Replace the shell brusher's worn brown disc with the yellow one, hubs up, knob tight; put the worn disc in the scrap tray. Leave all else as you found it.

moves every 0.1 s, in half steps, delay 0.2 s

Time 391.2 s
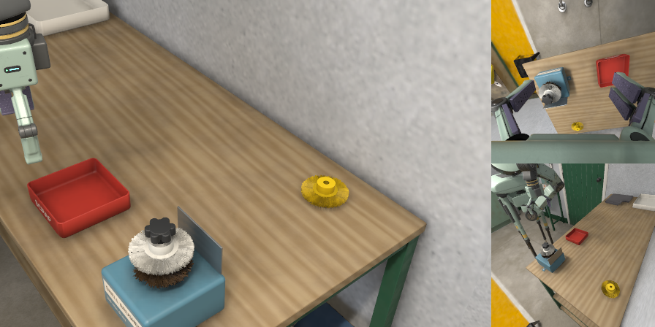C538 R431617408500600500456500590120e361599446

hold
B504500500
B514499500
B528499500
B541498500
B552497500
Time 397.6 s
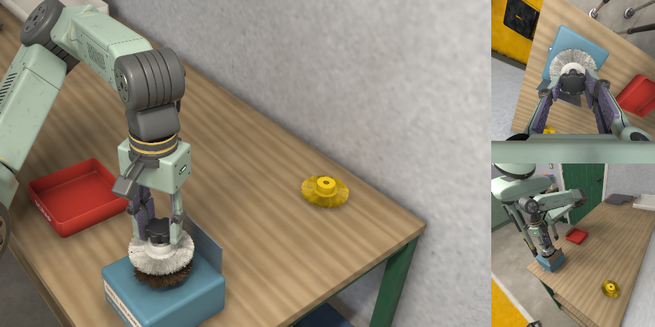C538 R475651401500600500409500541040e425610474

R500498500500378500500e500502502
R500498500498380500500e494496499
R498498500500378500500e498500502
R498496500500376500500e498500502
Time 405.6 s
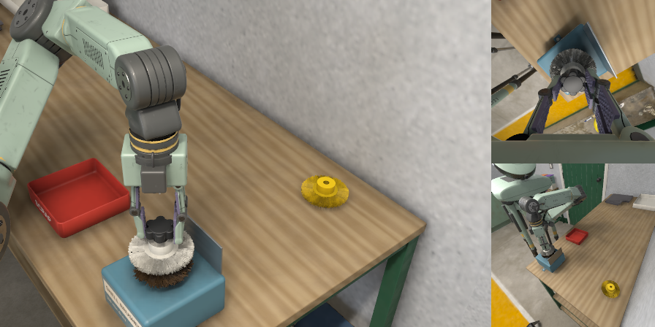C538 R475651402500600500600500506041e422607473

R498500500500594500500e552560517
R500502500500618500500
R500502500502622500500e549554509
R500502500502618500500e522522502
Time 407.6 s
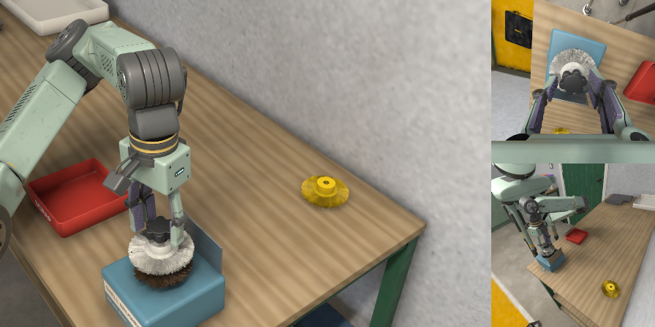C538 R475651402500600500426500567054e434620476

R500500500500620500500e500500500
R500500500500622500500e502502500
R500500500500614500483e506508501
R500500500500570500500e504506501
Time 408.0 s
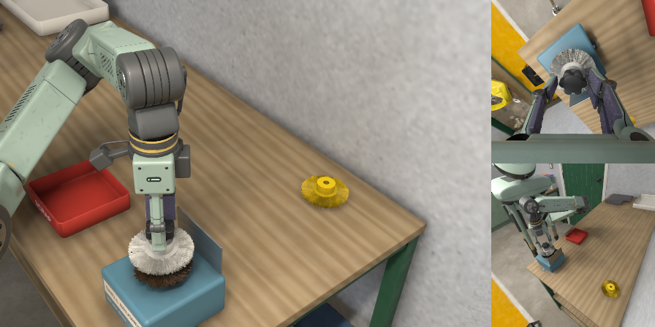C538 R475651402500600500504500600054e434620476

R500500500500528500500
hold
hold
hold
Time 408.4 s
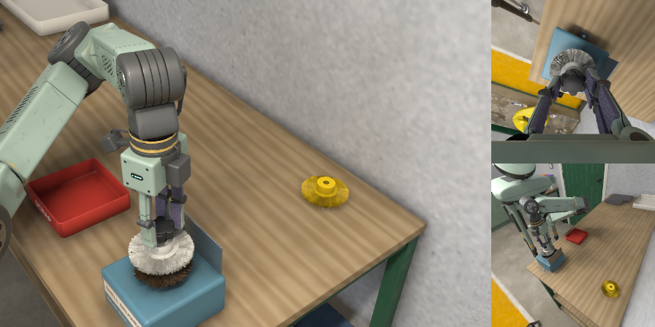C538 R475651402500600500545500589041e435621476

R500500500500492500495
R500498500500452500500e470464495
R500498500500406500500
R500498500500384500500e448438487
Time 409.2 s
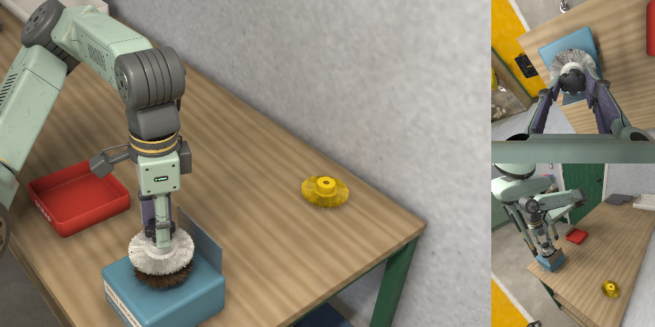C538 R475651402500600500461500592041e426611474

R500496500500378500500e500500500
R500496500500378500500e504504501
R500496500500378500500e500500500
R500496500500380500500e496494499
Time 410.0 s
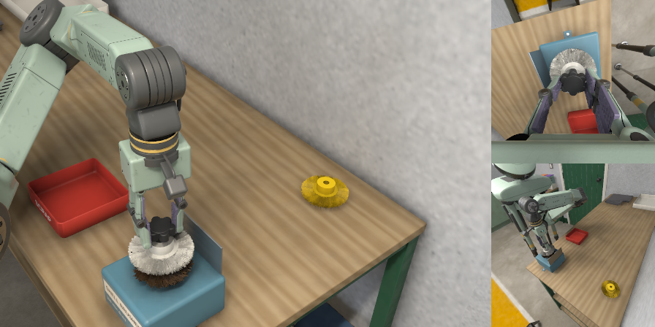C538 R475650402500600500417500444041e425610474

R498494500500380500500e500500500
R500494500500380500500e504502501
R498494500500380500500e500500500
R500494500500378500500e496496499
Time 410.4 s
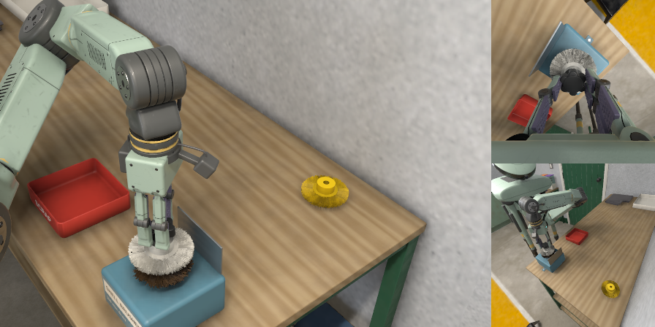C538 R475650402500600500478500402041e425610474

R498494500500378500500e496494497
R498494500500378500500e500498500
R498494500500378500500e500498500
R500494500500380500500e498494498
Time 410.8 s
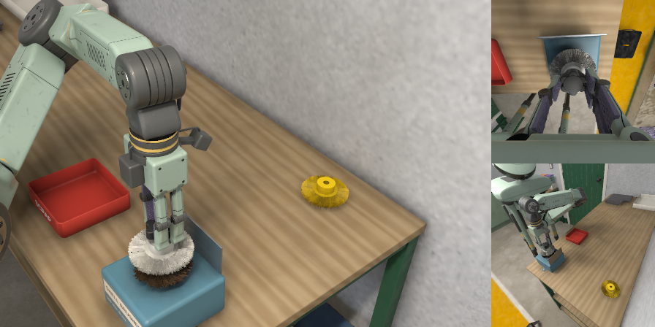C538 R475650402500600500569500427041e425610474

R500494500500388500500e483478491
R500494500500426500500
R500494500500472500500
hold
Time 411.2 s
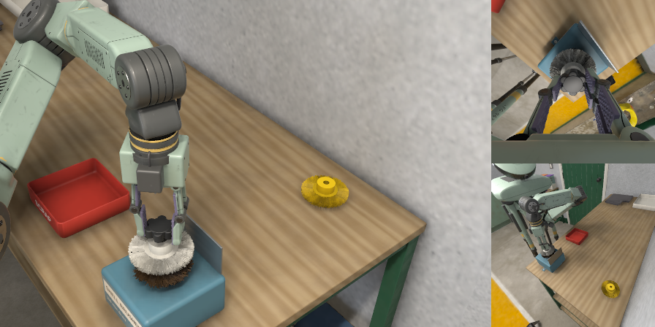C538 R475650402500600500600500493041e423608473

hold
R500496500500500500513
R500498500500508500500
R498498500500548500500e530534511
R498500500500592500500
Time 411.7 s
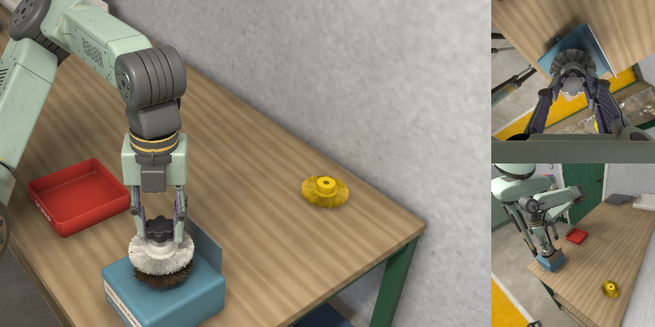C538 R475650402500600500600500506041e422606472

R500504500500616500500
R502502500500622500500e549554509
R500500500502620500500e524524502
R500500500502620500500e502500500
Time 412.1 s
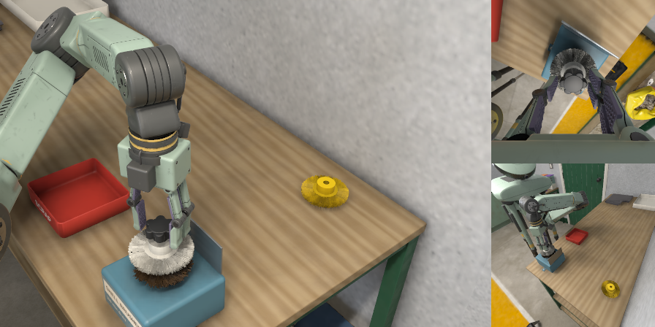C538 R475650402500600499588500452054e431617475

R498500500500622500500e496496499
R500500500500622500500e500500500
R500500500500620500500e498498500
R500500500500622500500e498498500
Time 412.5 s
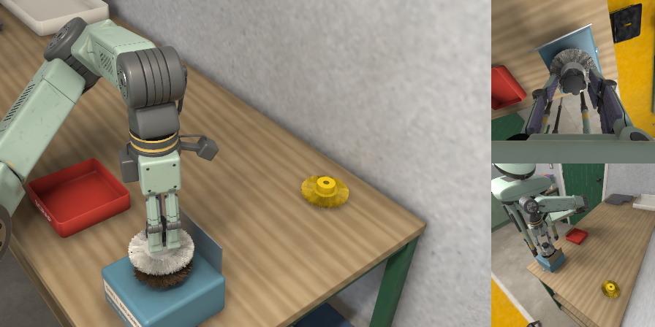C538 R475650402500600500531500405054e433619476

R500500500500622500500e500502502
R500500500500622500500e506506501
R500500500500622500500e500500500
R500500500500622500500e498498500
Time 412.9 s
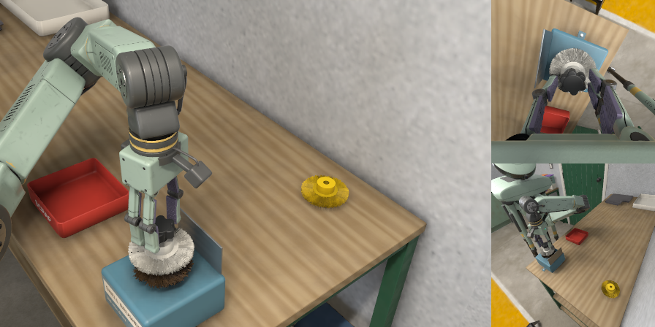C538 R475650402500600500438500421054e433619476

R500500500500618500500e502502500
R500500500500620500500e500500500
R500500500500620500500e498498500
R500500500500620500500e500500500
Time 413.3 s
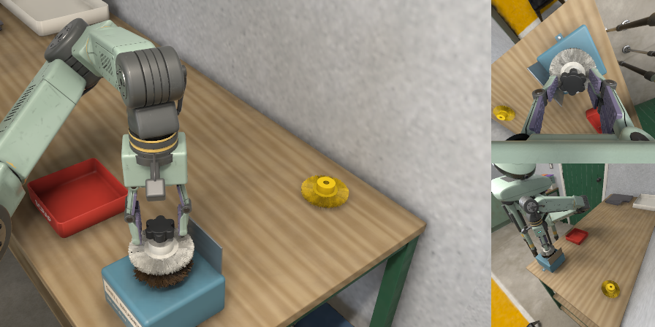C538 R475650402500600500400500497054e434620476

R500498500500620500500e500500500
R500500500500620500500e498498500
R500500500500620500500e498498500
R500500500500624500500e502500498
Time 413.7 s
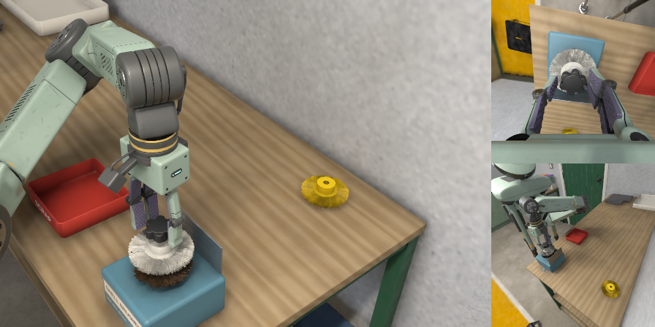C538 R475650402500600500434500575054e434620476

R500500500500622500500e504502499
R500500500500610500483e506506499
R500500500500572500500e504504499
hold
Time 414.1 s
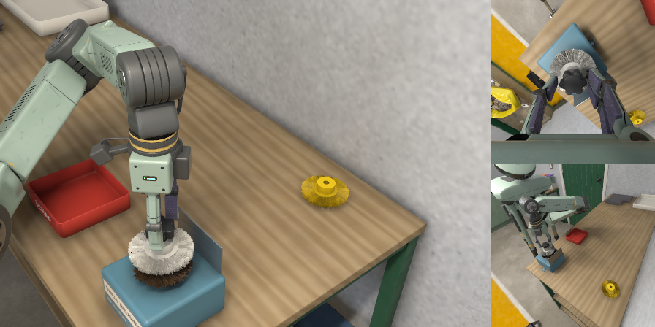C538 R475650402500600500515500599054e434620476

hold
hold
R500500500500500500500
R500500500500492500500
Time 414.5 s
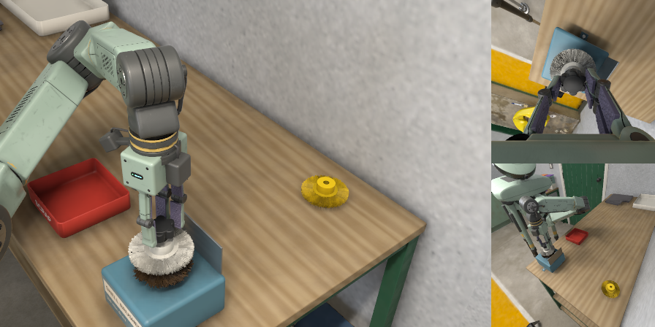C538 R475650402500600500545500589041e434621476

R500500500500452500495
R500500500500406500500e447438491
R500500500500382500500e444434486
R500498500500380500500e473470491
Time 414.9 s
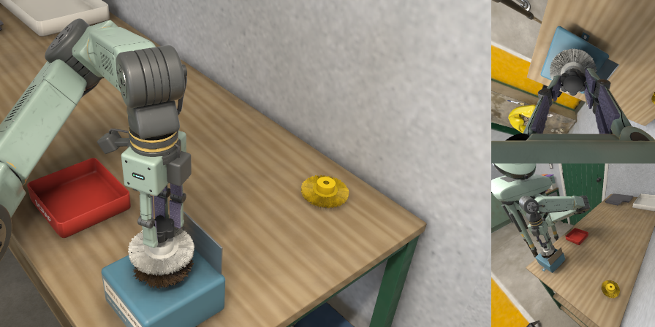C538 R475650402500600500533500594041e433619476

R500498500500380500500e494492497
R500498500500378500500e496494497
R500498500500380500500e500498500
R500498500500378500500e500500500
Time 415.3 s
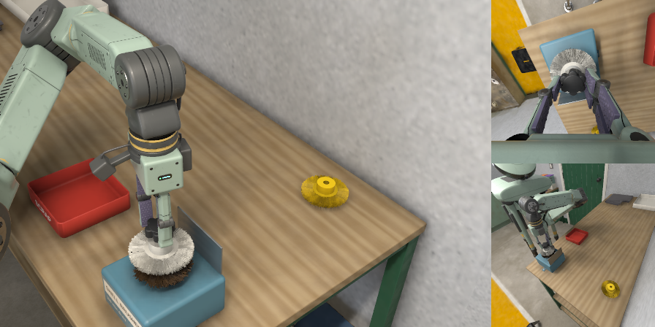C538 R475650402500600500450500587041e426611474

R500498500500380500500e504504501
R500498500500378500500e500500500
R500498500500380500500e496494499
R500496500500378500500e498498500
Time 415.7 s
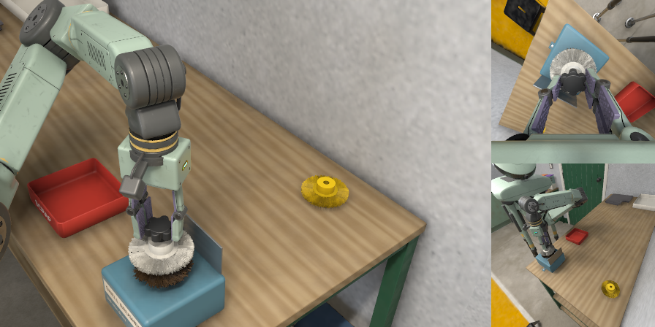C538 R475650402500600500402500518041e425610474

R500496500500378500500e500500500
R500496500500380500500e502502500
R500496500500378500500e500498500
R500496500500378500500e496496499
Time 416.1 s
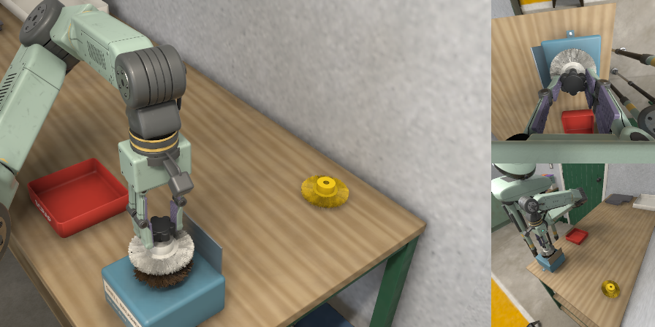C538 R475650402500600500423500436041e425610474

R500496500500380500500e498498500
R500496500500382500500e500500500
R500496500500380500500e502502500
R498494500500376500500e500500500
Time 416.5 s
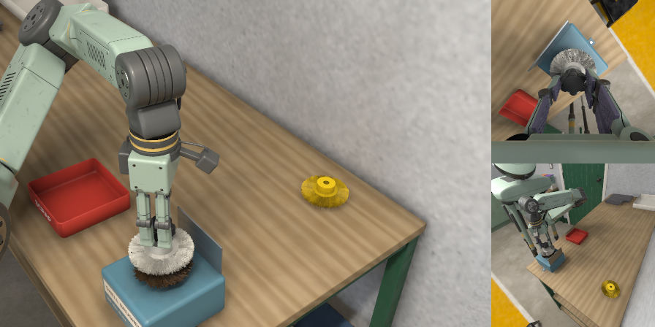C538 R475650402500600500500500400041e425610474

R500494500500378500500e498496500
R500494500500380500500e498494498
R500494500500380500500e500498498
R500494500500388500500e483478491
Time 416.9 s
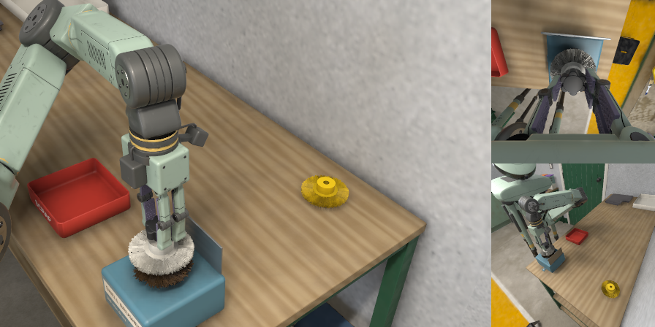C538 R475650402500600500577500436041e425610474

R500494500500428500500
hold
hold
hold
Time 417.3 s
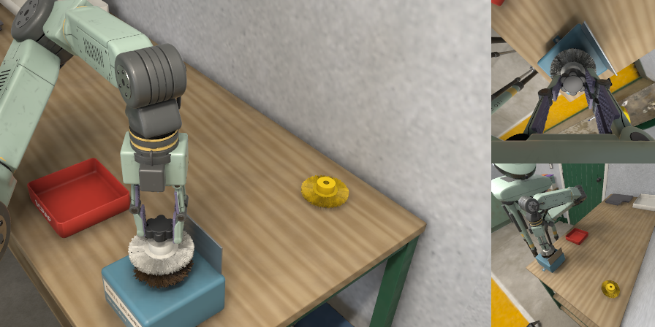C538 R475650402500600500600500504041e422607473

R500498500500500500513
R500500500500508500500
R498500500500548500500
R498500500500592500500e554562518
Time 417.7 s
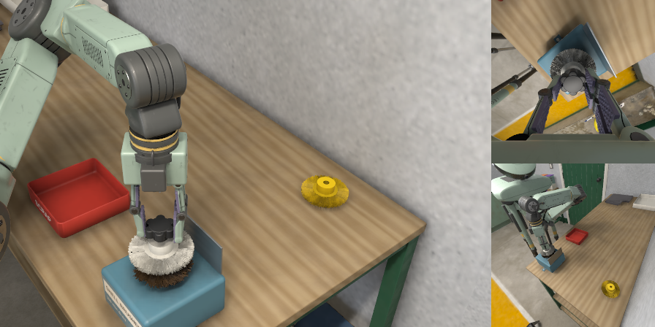C538 R475650402500600500600500506041e422606472

R500502500500616500500
R502502500500620500500e549554509
R500500500502620500500e522520502
R498500500502620498500e502500498
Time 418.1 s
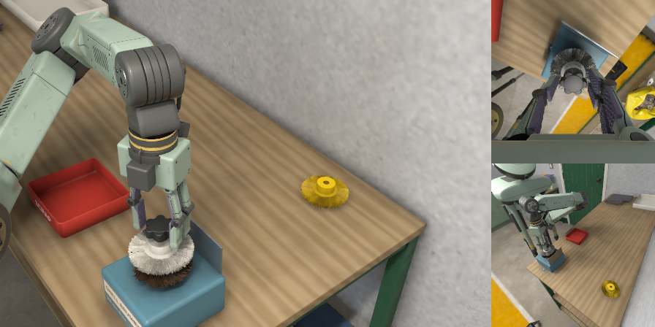C538 R475650401500600499593500462054e431617475

R498500500500620500500e496496499
R500500500500622500500e500500500
R500500500500620500500e504504501
R500500500500620500500e500498498
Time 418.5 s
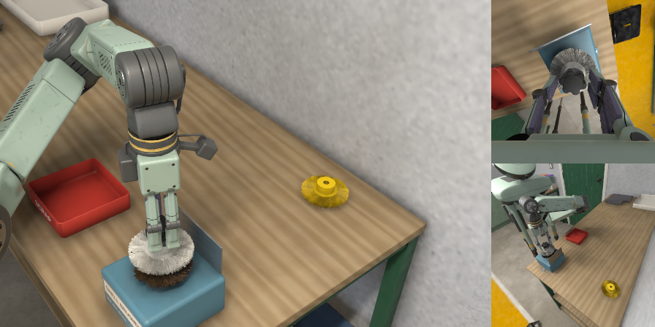C538 R475650401500600500520500402054e433619476

R500500500500622500500e498498500
R500500500500620500500e502504500
R500500500500620500500e500500500
R500500500500618500500e498498500
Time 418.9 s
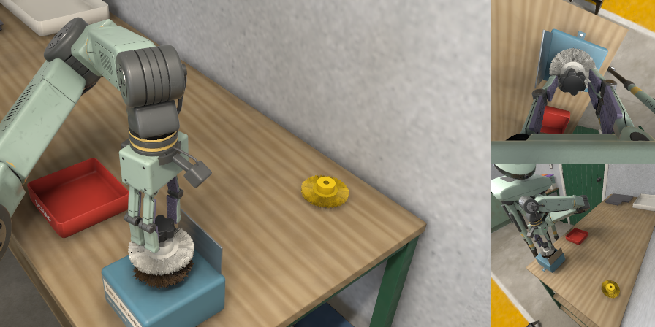C538 R475650401500600500447500415054e433619476

R500500500500622500500e502500500
R500500500500622500500e500500500
R500500500500620500500e500500500
R500500500500620500500e502502500
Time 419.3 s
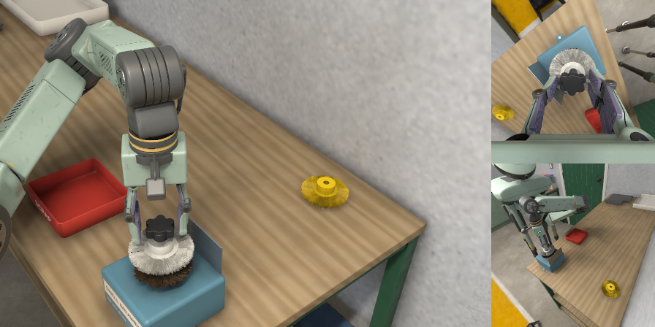C538 R475650402500600500400500497054e434620476

R500500500500620500500e500500500
R500500500500622500500e498496498
R500500500500622500500e498498500
R500498500500622500500e502502500
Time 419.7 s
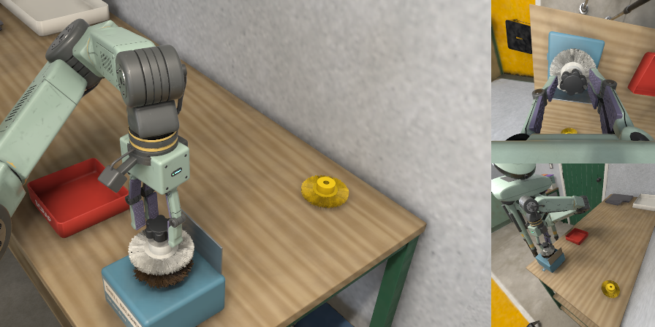C538 R475650401500600500426500567054e434620476

R500500500500620500500e502502500
R500500500500612500483e506504499
R500500500500572500500e504504501
R500500500500528500500
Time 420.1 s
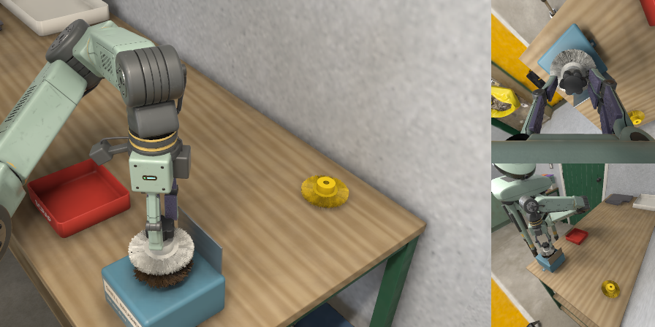C538 R475650402500600500514500599054e434620476

hold
hold
hold
R500500500500492500500
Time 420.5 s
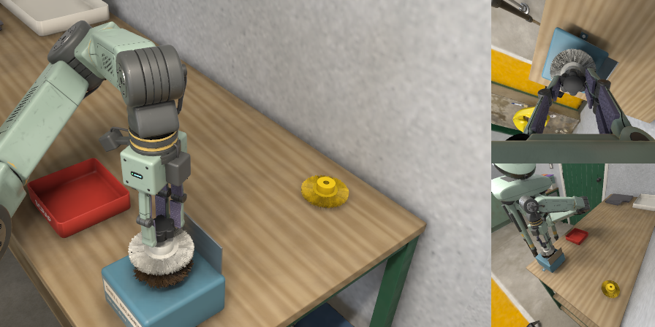C538 R475650402500600500545500589041e435621476

R500500500500452500495
R500500500500408500500e445438490
R500500500500384500500e442434486
R500498500500380500500e473468491
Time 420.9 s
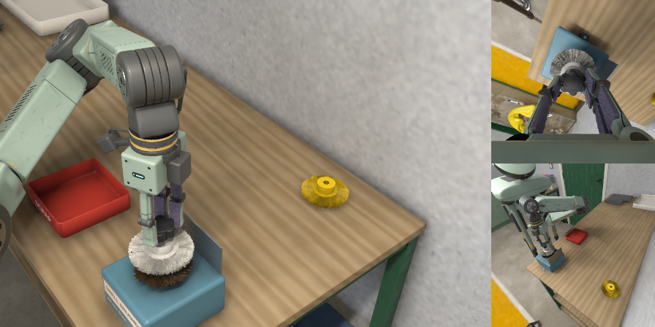C538 R475650402500600500532500595041e433619476

R500498500500378500500e494492497
R500498500500378500500e496494497
R500498500500378500500e500498498
R500498500500378500500e500498500
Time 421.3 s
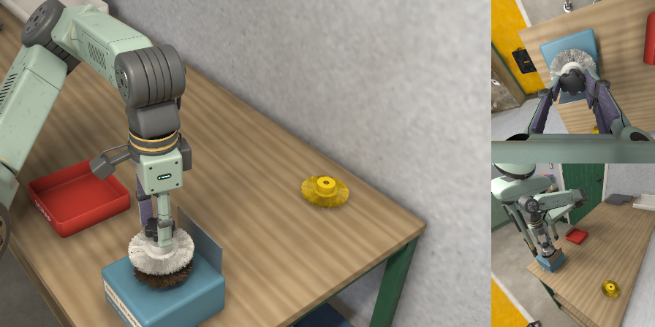C538 R475650401500600500451500587041e426611474

R500498500500378500500e504504501
R500498500500378500500e500500500
R500498500500380500500e496494497
R500496500500378500500e498498500
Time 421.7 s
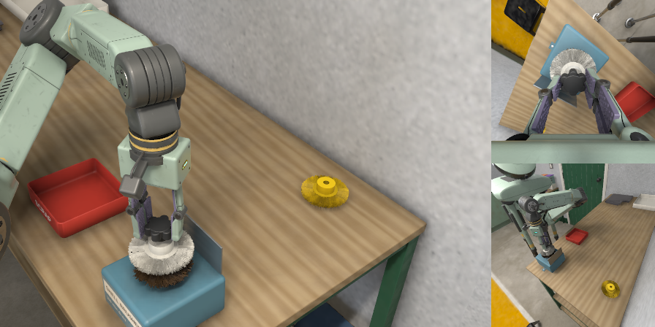C538 R475650401500600500404500528041e425610474

R500496500500378500500e498498500
R500496500500378500500e502502500
R498496500500378500500e500500500
R498496500500378500500e496496499
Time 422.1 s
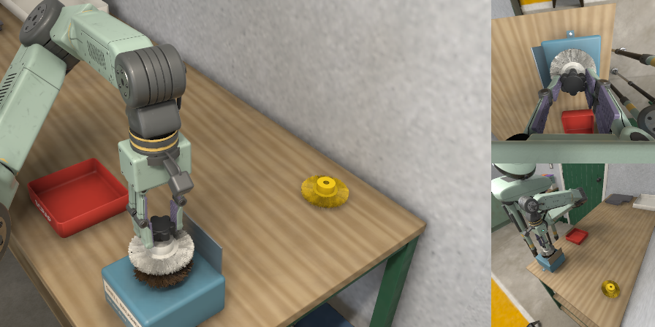C538 R475650401500600500417500445041e425610473

R498496500500380500500e498496500
R498496500500378500500e500498500
R498496500500380500500e502502500
R498494500500378500500e500500500
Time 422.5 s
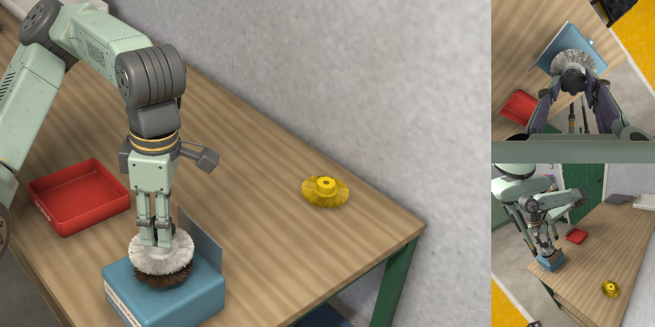C538 R475650402500600500500500400041e425610473

R498494500500380500500e498496498
R498494500500380500500e498496498
R498494500500378500500e500498498
R498494500500388500500e483478491
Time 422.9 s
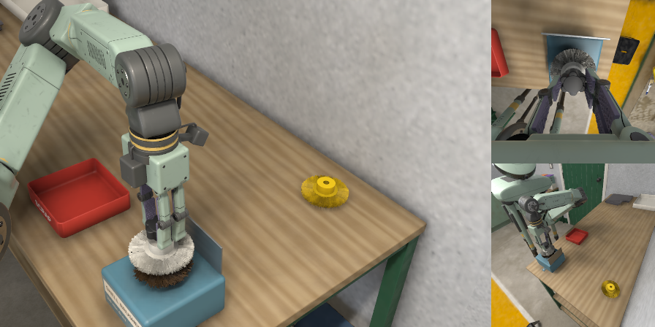C538 R475650402500600500576500435041e425610474

R500496500500430500500
R500500500500470500500
hold
hold
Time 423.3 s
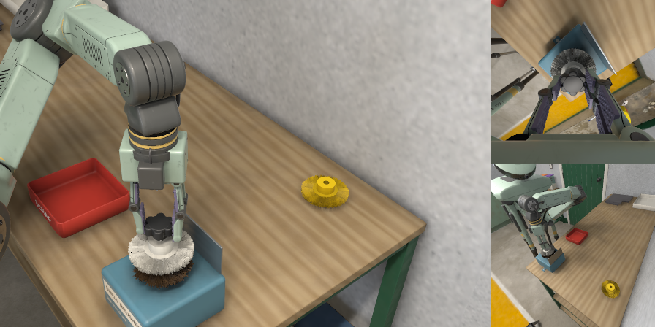C538 R475649402500600500600500503041e422606472

R500480500
R500464502
R499464516
R498478536
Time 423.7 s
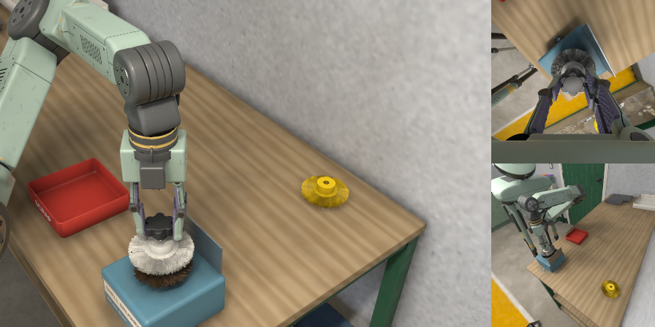C538 R475648402500600500600500506041e421605472

R497488564e471530525
R497496587e462544534
R496500601e453548534
R495504607e450548530
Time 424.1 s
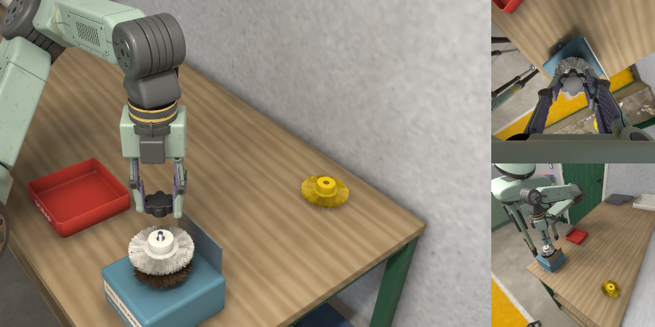C538 R475642409500600500600500506041e417607474

R494514604e437532521
R495530599e431520512
R494550590e428514506
R497570577e436520505
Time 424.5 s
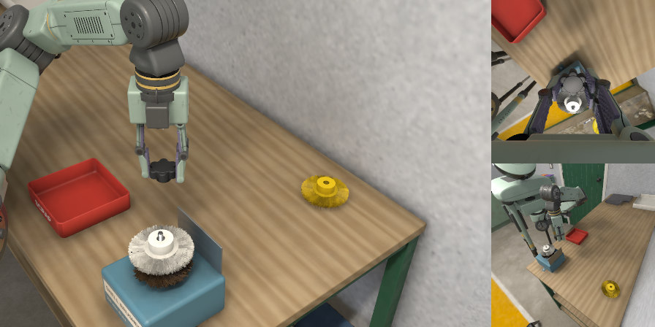C538 R474643427500600499600500506041e407617480

R497586560e454534510
R498594544
R499600530
R499600518
